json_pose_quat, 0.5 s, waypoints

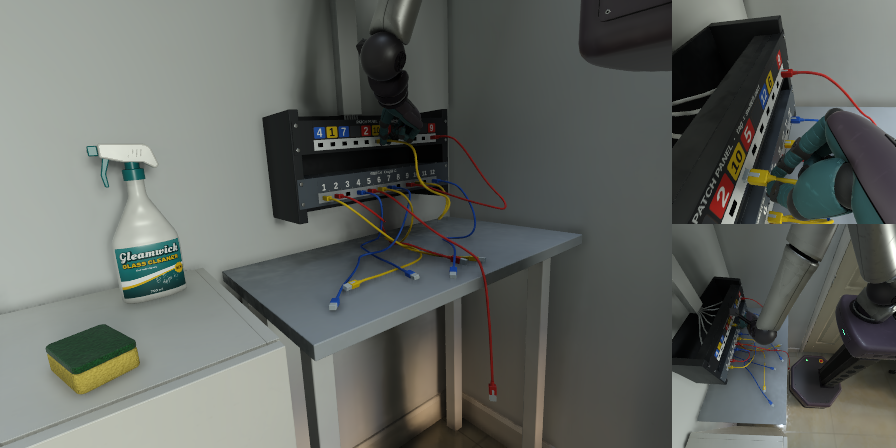R 593 16 1046, 70 -8 -71, -12 -99 0, 0, tips 16 39 125, 17 54 126, 6 44 72, -10 41 64, -21 39 58. Base. Camera -43 588 1031, 82 -53 -20, -56 -83 -8
{"arm": {"position": [0.593, 0.016, 1.046], "rotation": [0.021, 0.923, -0.054, 0.382], "gripper": 0.000, "thumb": [0.016, 0.039, 0.125], "index": [0.017, 0.054, 0.126], "middle": [0.006, 0.044, 0.072], "ring": [-0.010, 0.041, 0.064], "little": [-0.021, 0.039, 0.058]}, "base": [0.000, 0.000, 0.000]}

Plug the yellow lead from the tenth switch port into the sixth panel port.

{"arm": {"position": [0.612, 0.020, 1.049], "rotation": [0.021, 0.922, -0.054, 0.382], "thumb": [0.018, 0.068, 0.111], "index": [0.021, 0.025, 0.112], "middle": [0.006, 0.044, 0.067], "ring": [-0.010, 0.041, 0.060], "little": [-0.020, 0.040, 0.054]}}
